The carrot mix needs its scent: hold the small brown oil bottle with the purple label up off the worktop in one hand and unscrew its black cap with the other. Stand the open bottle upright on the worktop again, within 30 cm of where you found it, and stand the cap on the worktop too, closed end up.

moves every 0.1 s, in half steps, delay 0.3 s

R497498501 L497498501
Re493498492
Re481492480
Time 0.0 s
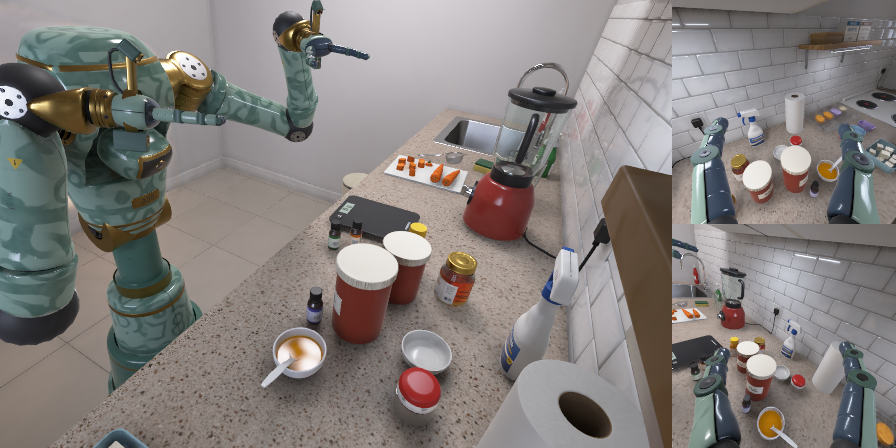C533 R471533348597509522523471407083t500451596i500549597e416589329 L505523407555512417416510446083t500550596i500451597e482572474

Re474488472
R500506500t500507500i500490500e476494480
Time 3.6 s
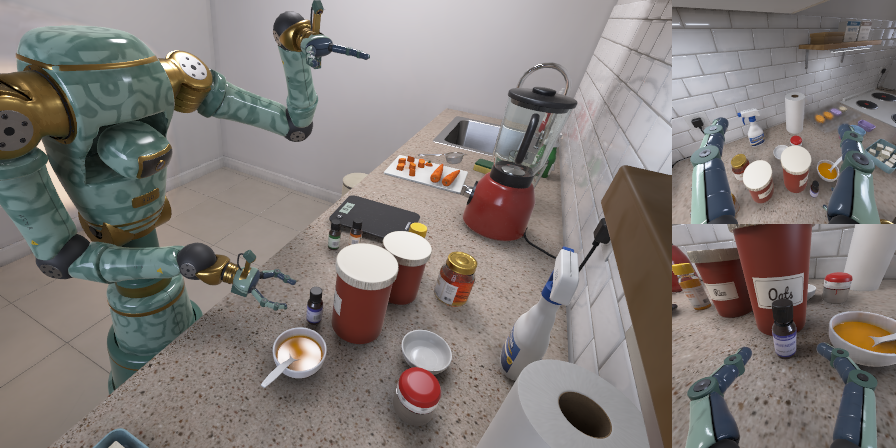C533 R490617370596522485484500401052t500469596i500531597e385613382 L505523407555512417416510446083t500550596i500451597e482572474

R529512494e533498482
R522508495e528498487
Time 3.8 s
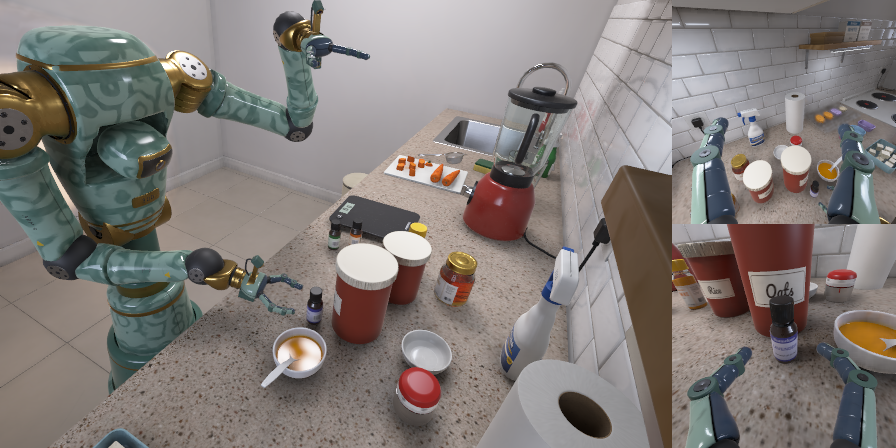C533 R492619369596522485484500401052t500469596i500531597e388613381 L505523407555512417416510446083t500550596i500451597e482572474

R515504496e520500490
R508500497e513500491
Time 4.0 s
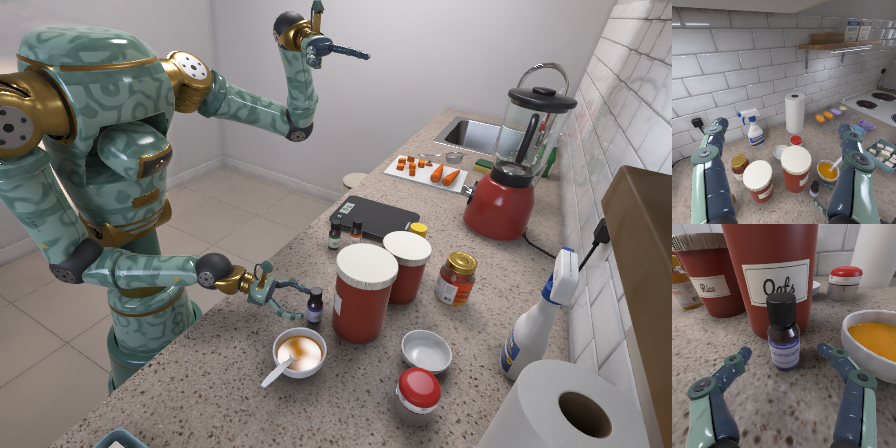C533 R497621369596522485484500401052t500469596i500531597e392614379 L505523407555512417416510446083t500550596i500451597e482572474

R503498499
hold
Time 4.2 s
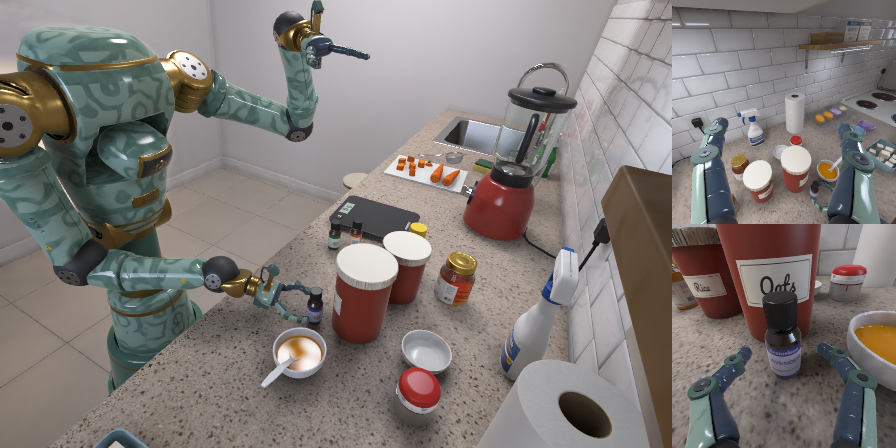C533 R500622368596522485484500401052t500469596i500531597e394613378 L505523407555512417416510446083t500550596i500451597e482572474

hold
hold
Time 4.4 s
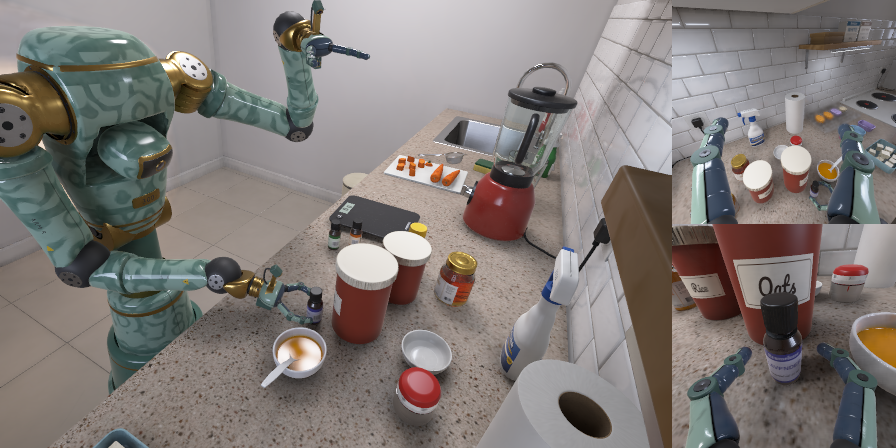C533 R501622368596522485484500401052t500469596i500531597e396613377 L505523407555512417416510446083t500550596i500451597e482572474

Rt500504500i500495500 L497506492508500497500t500491500i500512500
L496516485519502493500t500488500
Ri500495500 L498532472536506489500t500489500i500511500
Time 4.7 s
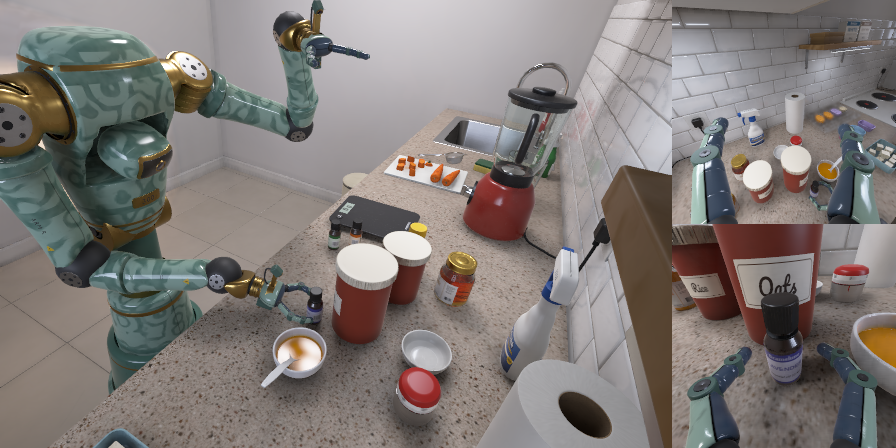C533 R501622368596522485484500401052t500469596i500531597e396613377 L505523407555512417416510446083t500550596i500451597e482572474

Rt500503500i500495500 L498546463552510485500t500492499i500510499
Rt500505500i500495500 L495554460559516484500t500494500i500511500
